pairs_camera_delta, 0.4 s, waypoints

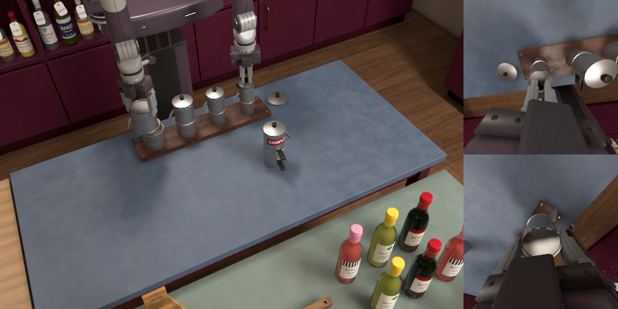R -286 -145 1466, 6 69 72, -94 -21 27, 75. L 50 -264 1607, 5 69 72, -99 10 -3, 13. Base. Camera 1972, -5 -69 -73

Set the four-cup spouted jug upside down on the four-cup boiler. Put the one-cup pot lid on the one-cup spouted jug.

R: position x=+0 y=+0 z=+0 grip=-10 | L: position x=+0 y=+5 z=+5 grip=-13 | base forward=+0 left=+0 turn_left=+0.0
